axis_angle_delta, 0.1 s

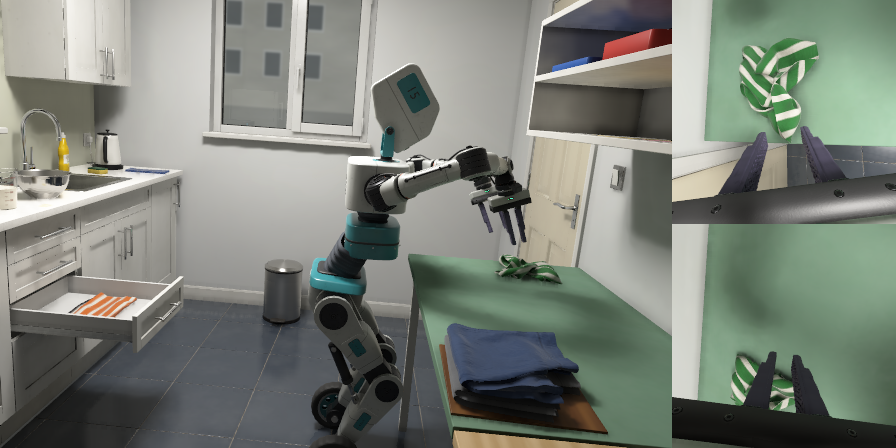R 530 -144 972, 34 0 -94, -94 1 -34, 24. L 560 199 943, 35 -33 -88, -94 -8 -34, 51. Base. Camera -88 -1929 1353, 0 98 -20, 100 2 7

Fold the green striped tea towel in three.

right position: 0.0 0.0 0.0; rotation: -0.92 0.01 -0.40 0.1
left position: 0.5 2.3 -2.2; rotation: -0.96 0.24 -0.14 7.7; gripper: 5.6
base: 0.0 0.0 0.0
